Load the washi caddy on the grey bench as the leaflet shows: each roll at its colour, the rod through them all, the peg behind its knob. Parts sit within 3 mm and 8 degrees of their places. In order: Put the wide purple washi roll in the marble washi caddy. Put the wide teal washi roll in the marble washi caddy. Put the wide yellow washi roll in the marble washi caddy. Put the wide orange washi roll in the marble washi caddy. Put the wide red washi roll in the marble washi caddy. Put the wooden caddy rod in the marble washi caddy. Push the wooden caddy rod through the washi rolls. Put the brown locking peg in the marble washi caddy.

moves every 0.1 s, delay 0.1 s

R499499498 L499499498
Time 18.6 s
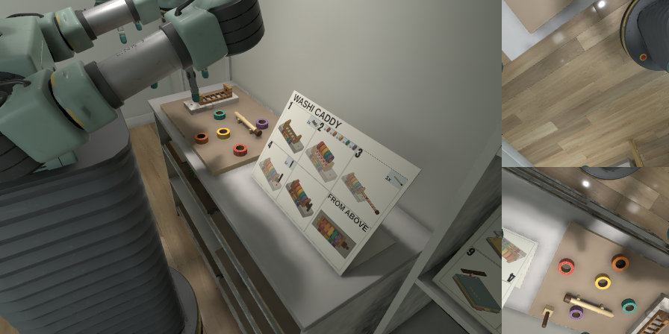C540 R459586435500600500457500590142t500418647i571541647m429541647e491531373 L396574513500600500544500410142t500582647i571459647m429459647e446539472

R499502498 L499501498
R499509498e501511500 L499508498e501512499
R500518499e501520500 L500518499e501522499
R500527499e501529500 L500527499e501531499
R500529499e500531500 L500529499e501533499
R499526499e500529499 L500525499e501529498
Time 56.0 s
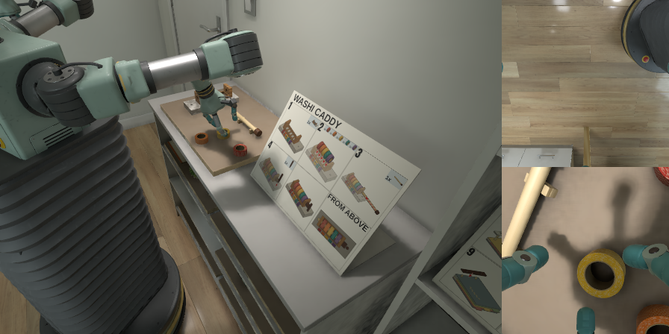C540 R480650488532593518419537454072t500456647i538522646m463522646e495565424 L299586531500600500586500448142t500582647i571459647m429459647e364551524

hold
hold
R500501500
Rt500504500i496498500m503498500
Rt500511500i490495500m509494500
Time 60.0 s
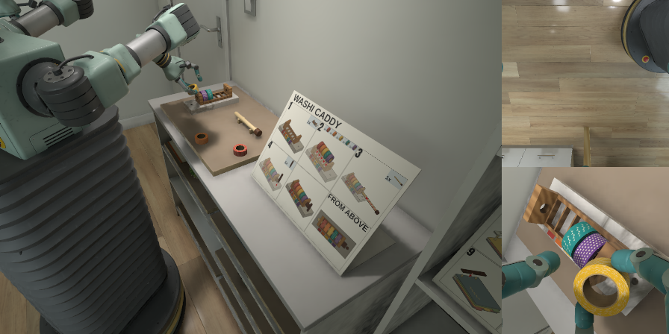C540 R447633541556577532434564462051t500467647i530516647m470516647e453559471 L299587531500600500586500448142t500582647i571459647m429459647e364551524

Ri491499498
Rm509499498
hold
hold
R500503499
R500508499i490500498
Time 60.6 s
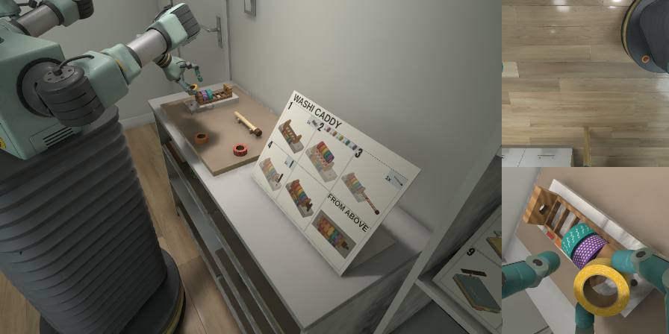C540 R447634540556577532434564462051t500467647i530516647m470516647e454559471 L299586531500600500586500448142t500582647i571459647m429459647e364551524

R500512499m510500498
R500514498
R500514498i490499498
R501513499
R503512500
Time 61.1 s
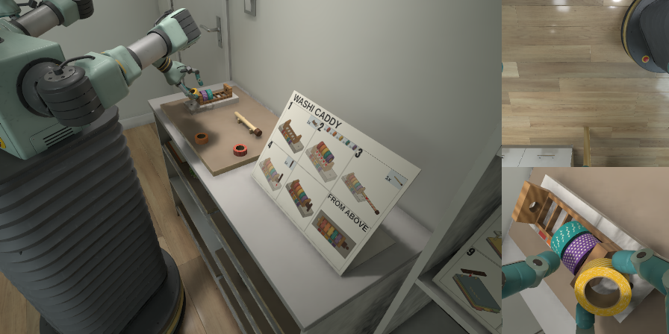C540 R447639540556577532433564462052t500467647i529517647m470517647e453563472 L299586531500600500586500448142t500582647i571459647m429459647e364551524

R505510502i490498497m511499497
R506507502
R506504502i489498497m511498497
R501498498
R495491495
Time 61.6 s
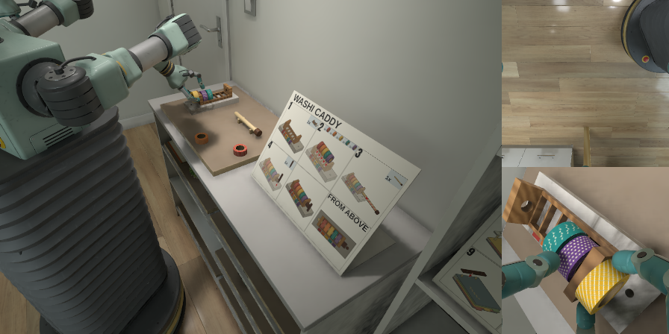C540 R448642541556577532433564462052t500467647i530517647m471517647e454565472 L299587531500600500586500448142t500582647i571459647m429459647e364551524

R494476494i489497497
R495463495
R502456500i488497497
R510457504m511498497
R525469514m511497497
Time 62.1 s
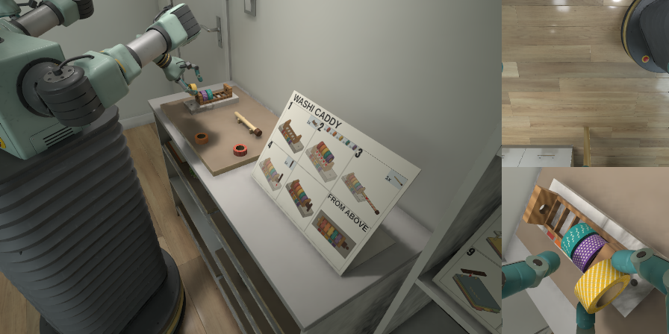C540 R448630541556577532434564462051t500467647i530517647m471517647e454557470 L299586531500600500586500448142t500582647i571459647m429459647e364551524

R539481523
R550491529
R554497531i488498497
R545503525m512498497
R531510517
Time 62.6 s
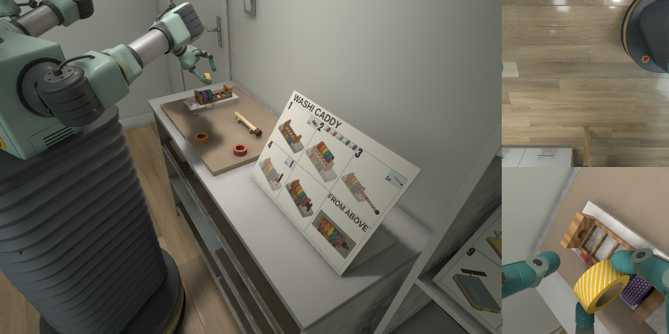C540 R465626551556577531433564462051t500467647i529516647m471516647e457559469 L299587531500600500586500448142t500582647i571459647m429459647e364551524

R515520507i487498497
R506526502
R500529498
R499527497m513498497
R499519497
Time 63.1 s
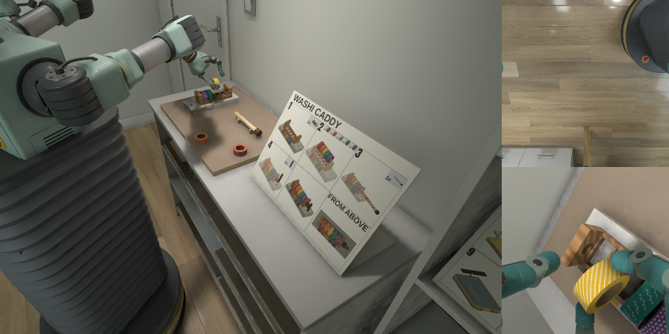C540 R469636553556577532433564462051t500467647i529516647m471516647e456567470 L299586531500600500586500448142t500582647i571459647m429459647e363551524

hold
R499503498
hold
hold
hold
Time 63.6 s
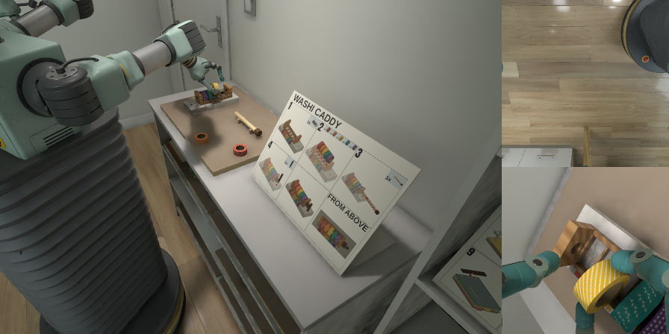C540 R468639553556577532434564462051t500467647i529516647m471516647e456569470 L299586531500600500586500448142t500582647i571459647m429459647e363551524

R500500498500500501500m514498497
R499501498499500502500
R498503497498500503500i486498497
R498503497498500503500
R498504497
R500504498
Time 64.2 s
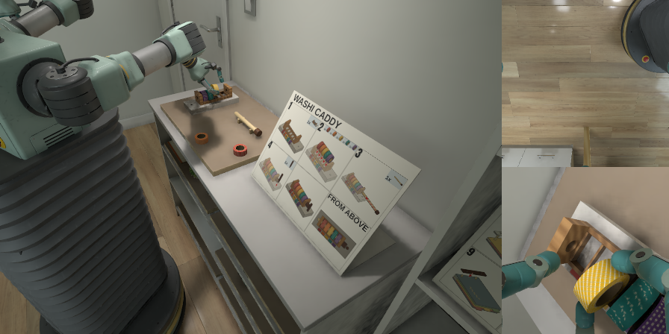C540 R468640552553579530432562461051t500467647i529517647m471516647e456570470 L299586531500600500586500448142t500582647i571459647m429459647e364551524

R501504499
R502503500501500499500
R501503499503500497500
R499503497504500494500
Ri485498496
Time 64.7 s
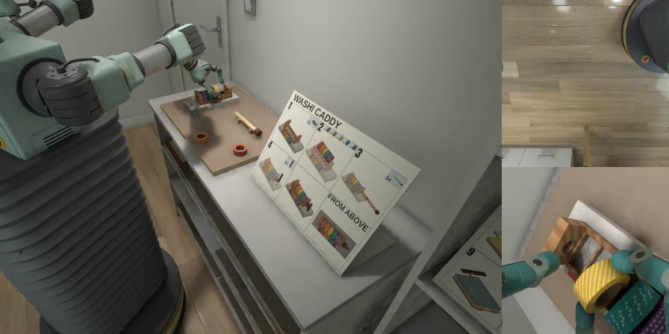C540 R468642552555577532433564462051t500467647i529517647m471516647e456571471 L299586531500600500586500448142t500582647i571459647m429459647e364551524

R498500497m514499496
hold
Rm515499496
Ri485498495
hold
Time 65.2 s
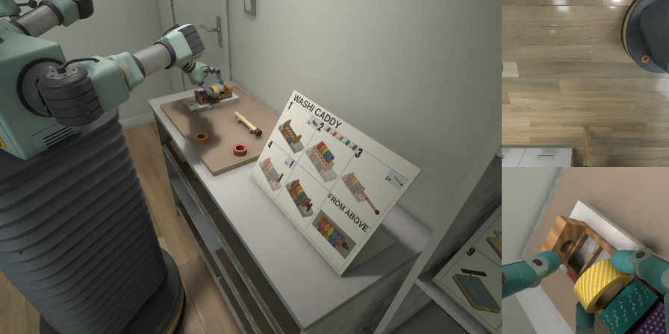C540 R467642552558575533435566463051t500467647i529517647m471517647e456571471 L299586531500600500586500448142t500582647i571459647m429459647e364551524

R500498498501500499500
R499499498502500498500m515498496
R498500498503500496500
R498501497504500494500
R497502497504500494500t500496500i488500496m511500496
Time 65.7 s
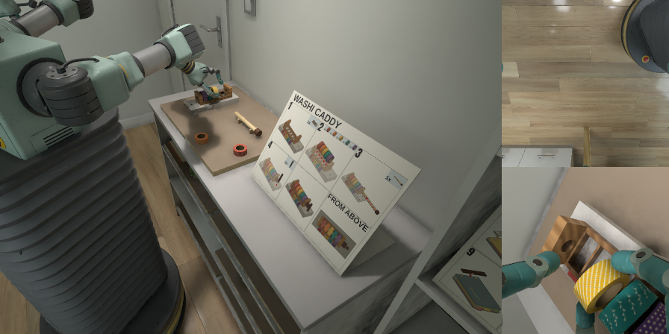C540 R467643552560572534437569464051t500467647i529517647m471517647e455571471 L299586531500600500586500448142t500582647i571459647m429459647e364551524

R498501497503500495500t500489500i495504497m504504497
R499500498i497505497m503505497
Ri499505498m501505498
Ri500504499m500504499
Ri501503500m499503500
